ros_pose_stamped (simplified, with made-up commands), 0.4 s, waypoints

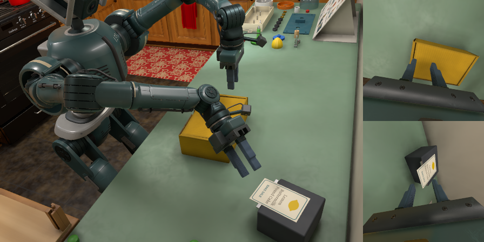R 679 -229 111, 69 -45 -57, 57 -14 81, 44. L 541 70 162, 0 -1 -100, 6 -100 1, 36. Base. Camera 817 -742 675, -41 68 -61, 90 43 -12
right_pose: {position: {x: 0.6788, y: -0.2295, z: 0.1114}, orientation: {x: 0.732, y: 0.498, z: 0.181, w: 0.428}}
right_gripper: {position: 0.0435}
left_pose: {position: {x: 0.5412, y: 0.0701, z: 0.1618}, orientation: {x: 1.000, y: 0.029, z: 0.002, w: 0.006}}
left_gripper: {position: 0.0364}
base: {forward: 0.0000, left: 0.0000, turn_left: 0.000}

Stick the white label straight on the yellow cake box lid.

right_pose: {position: {x: 0.7098, y: -0.2510, z: 0.0888}, orientation: {x: 0.730, y: 0.501, z: 0.182, w: 0.427}}
base: {forward: 0.0001, left: -0.0001, turn_left: 0.000}
